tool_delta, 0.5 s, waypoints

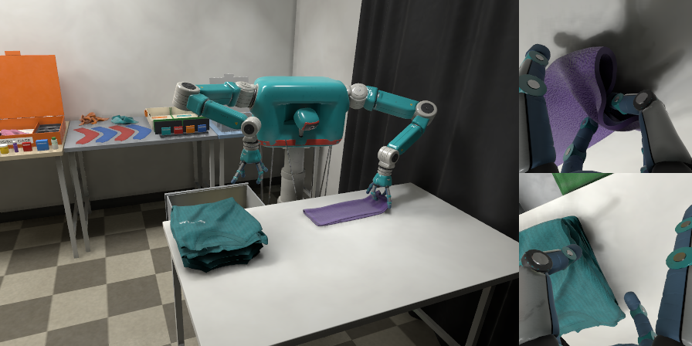R -18 618 1422, 1 100 0, 73 -1 -69, 69, tips 0 -41 123, 92 0 112, 0 41 123, -97 0 108. L 570 775 1579, -7 100 -2, 92 7 39, 4, tips 0 10 121, 76 0 122, 0 -8 119, -77 0 122. Base. Camera 1615, 1 39 92, 100 -3 0

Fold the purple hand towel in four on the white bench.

R500500500500500500501t500500500i503500497m500500500r501500500 L500494483498500500496t500482487i501500500m500524482r500500500 B500500500
